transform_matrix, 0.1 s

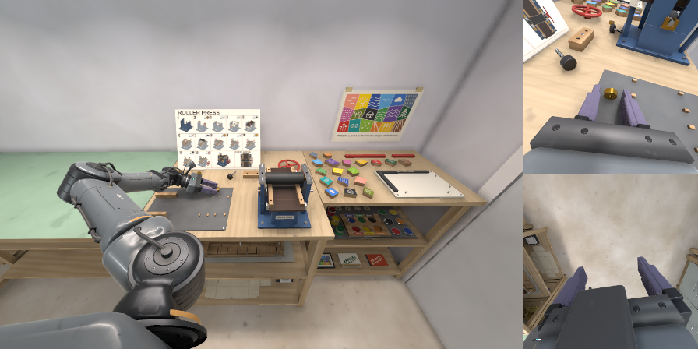R 420 -330 260, 0 0 -100, 0 -100 0, 94. L 22 779 22, 89 3 -45, 3 -100 0, 38. Base. Head 83 36. Camera 171 87 602, 10 80 -59, 99 -12 0
right matrix: 1.000 -0.001 0.000 0.420 -0.001 -1.000 0.000 -0.330 0.000 0.000 -1.000 0.260; gripper: 0.094
left matrix: 0.454 0.030 0.890 0.022 0.012 -1.000 0.028 0.779 0.891 -0.002 -0.455 0.022; gripper: 0.038
base: 0.000 0.000 0.000
head: 1.449 0.636

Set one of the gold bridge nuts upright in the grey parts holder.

right matrix: 1.000 0.000 0.001 0.420 0.000 -1.000 0.000 -0.330 0.001 0.000 -1.000 0.260
left matrix: 0.454 0.036 0.890 0.028 0.015 -0.999 0.033 0.779 0.891 -0.002 -0.454 0.019
head: 1.448 0.637
